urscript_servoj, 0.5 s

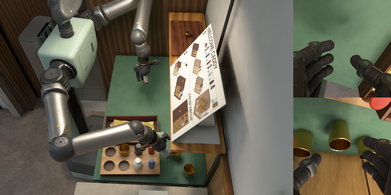R joints 94 66 -98 104 -54 -3 7, 615 -309 928, 44 27 -86, -50 86 2, 65, tips 0 -42 145, 23 40 147, 0 40 147, -23 41 147. L joints 116 23 -106 122 -72 17 -52, 414 65 972, 0 0 -100, 50 -87 0, 26, tips 0 22 145, 23 -21 147, 0 -21 147, -23 -21 146. Torso joints 700. Base. Camera 632 -901 2065, -13 61 -78, 98 20 0
servoj([1.6368, 1.1587, -1.7167, 1.8211, -0.9411, -0.0537, 0.1219]) # right
rq_move(124) # right
set_thumb([0.000, -0.042, 0.145]) # right
set_index([0.023, 0.040, 0.147]) # right
set_middle([0.000, 0.040, 0.147]) # right
set_ring([-0.023, 0.041, 0.147]) # right
servoj([2.0270, 0.4002, -1.8555, 2.1336, -1.2590, 0.2969, -0.9004]) # left
rq_move(203) # left
set_thumb([0.000, 0.022, 0.145]) # left
set_index([0.023, -0.021, 0.147]) # left
set_middle([0.000, -0.021, 0.147]) # left
set_ring([-0.023, -0.021, 0.146]) # left
set_torso([0.700])
set_base([0.000, 0.000, 0.0000])

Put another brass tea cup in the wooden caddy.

servoj([1.5920, 1.0791, -1.7191, 1.7501, -0.9053, -0.1190, 0.1869]) # right
rq_move(122) # right
set_thumb([0.000, -0.043, 0.145]) # right
set_index([0.023, 0.041, 0.147]) # right
servoj([2.0273, 0.3999, -1.8549, 2.1347, -1.2590, 0.2970, -0.8988]) # left
rq_move(202) # left
set_thumb([0.000, 0.023, 0.145]) # left
